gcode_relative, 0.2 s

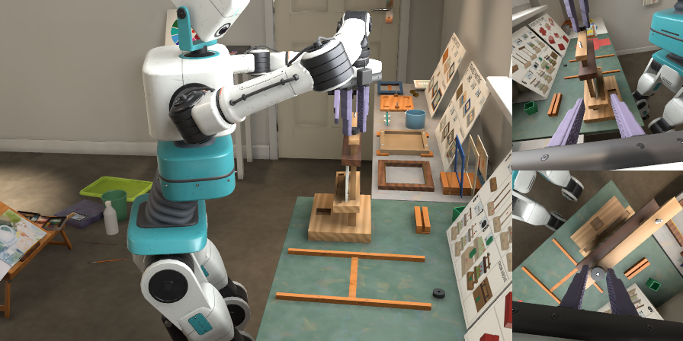R 443 -84 302, 1 0 -100, 91 41 1, 35. L 496 196 237, -24 -83 -50, -96 27 0, 50. Base. Camera 62 -1485 796, 8 92 -38, 99 -11 -4

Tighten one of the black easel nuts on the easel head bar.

T1 G91 G1 X0.0 Y0.0 Z0.0 A-0.2 B0.1 C0.1 S34.7
